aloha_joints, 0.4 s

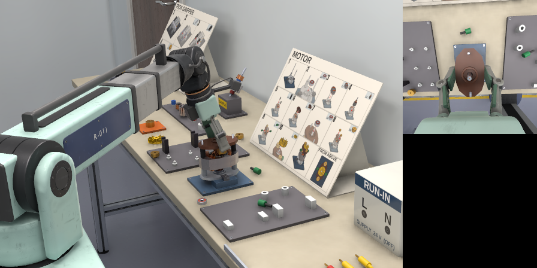R joints -44 90 95 95 -13 -77 -134, 590 450 106, 31 0 -95, -1 -100 0, 58. Torso joints 640. Base. Camera -27 -997 729, 34 87 -36, 92 -39 -6
[-0.763, 1.573, 0.095, 0.095, -0.220, -1.349, -2.342, 0.60, 0.640, 0.000, 0.000, 0.000]

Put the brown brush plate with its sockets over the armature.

[-0.763, 1.571, 0.095, 0.095, -0.220, -1.347, -2.341, 0.76, 0.640, 0.000, 0.000, 0.000]
